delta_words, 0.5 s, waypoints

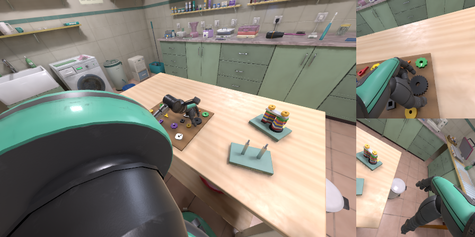R 356 148 28, 0 100 0, 82 0 57, 96, tips 15 -12 123, 21 106 124, 4 106 125, -13 107 122, -28 104 102. L 52 463 487, 32 94 -11, -34 0 -94, 43, tips 15 -7 125, 15 -87 125, 6 -44 74, -10 -41 66, -22 -39 60. Base. Head 56 38. Camera 1291, -8 67 74, 99 11 0

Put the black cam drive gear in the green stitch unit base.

R right 0t500500500 L down 10 ccw 1 tipleft 1 close 1t500500500i501500500m500500500r500500500l500500500 B500500500
